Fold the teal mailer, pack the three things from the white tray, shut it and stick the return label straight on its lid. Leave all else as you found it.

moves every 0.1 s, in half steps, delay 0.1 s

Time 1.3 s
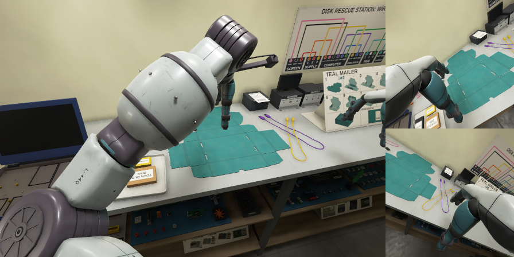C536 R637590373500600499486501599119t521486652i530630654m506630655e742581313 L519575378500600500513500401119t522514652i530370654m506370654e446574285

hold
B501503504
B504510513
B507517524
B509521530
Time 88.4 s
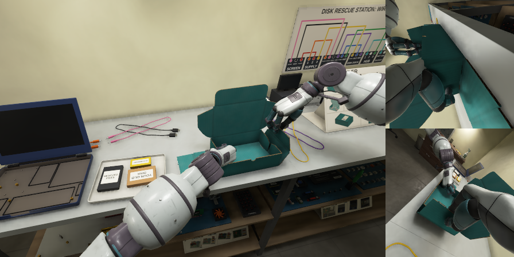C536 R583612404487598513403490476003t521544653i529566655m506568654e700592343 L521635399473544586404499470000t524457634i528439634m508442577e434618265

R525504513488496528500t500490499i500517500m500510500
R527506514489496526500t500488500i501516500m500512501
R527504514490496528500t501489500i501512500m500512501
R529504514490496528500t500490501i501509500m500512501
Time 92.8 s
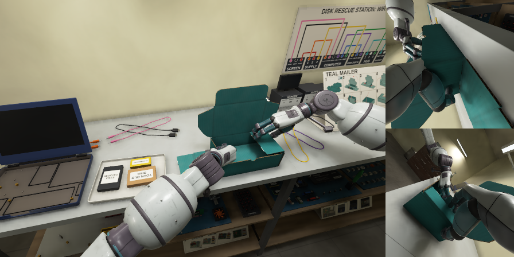C536 R573626409454586524414464465063t521513653i530602655m506592655e702611337 L521635399472543586405499470000t525457634i528439634m508443577e434618265

R495526505510514465500m500495500
R495524505510514470500t500507500i500496500m500499500e496458514
R498524506513512475500e499464510
R500534508513512477500t500507500i500496500m500498500
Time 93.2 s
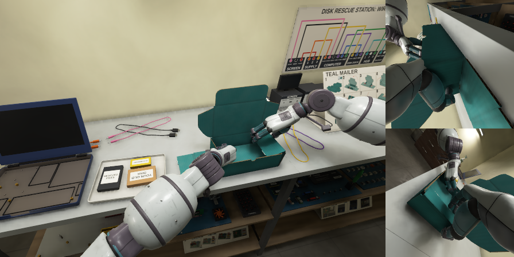C536 R573629409476591534405486472058t521516653i530600655m506590654e701602340 L521635399472543586405499470000t525457634i528439634m508443577e434618265

R501540511511512476500t500505500i500496500m500496500
R505544514512510480500
R510546515512506487500
R514548516511506491500i500494500
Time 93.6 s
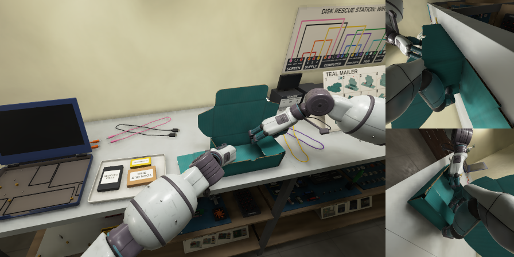C536 R572629408487588545403498476058t521518653i530601655m505591652e701598341 L521635399472543586405499470000t525457634i528439635m508443578e434619266

R516548519510506492500t501507499
R516548519514504495500t501507499i500492499m501494502
R516548519515500500500t501508499i500491499
R518548519516500502500m501493502
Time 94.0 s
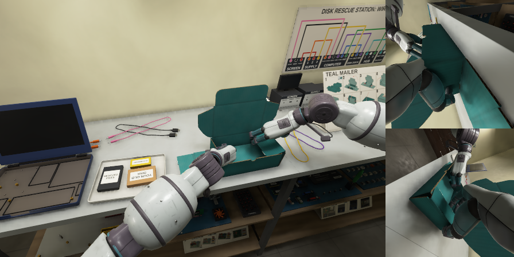C536 R573629408485582555403498476057t520520653i530603654m505593652e705599339 L521635399472543586405499470000t525457634i528439635m508443578e434619266

R518546519516498502500t502508499i499489499
R515544521515498504500t502508499m501491501
R515542521515498504500t502508499i499488499e525512478
R517540521517496505500t501509499i499487499
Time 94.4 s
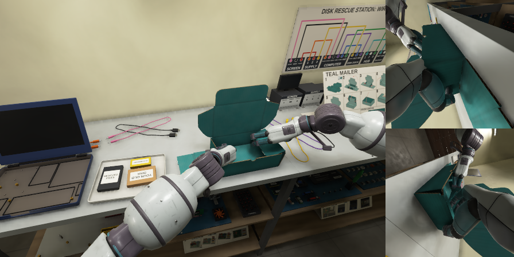C536 R573630408475572565404493472055t521523652i531603654m504594653e711603334 L521635399472543586405499470000t525457634i528439635m508443578e434619266

R517538521517496505500
R515538523515498504500t501509499i498486499m503488499
R515538521512500501500t502509499i498485499
R517536521511500499500t502510499i498484499m503486499
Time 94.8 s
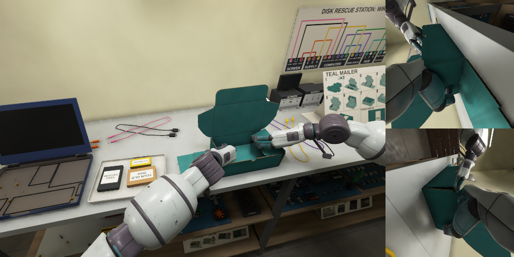C536 R574632408467560573407490466052t521526652i531603654m503595654e716605329 L521635399472543586405499470000t525457634i528439635m508443578e434619265

R517538521509500498500t502511499i499483499m503485498
R517540521507502498500t502511498i499482498
R517544521504504495500t502512498i499481499m503484497 L494528515522502502500
R518546524502504494500i499480499
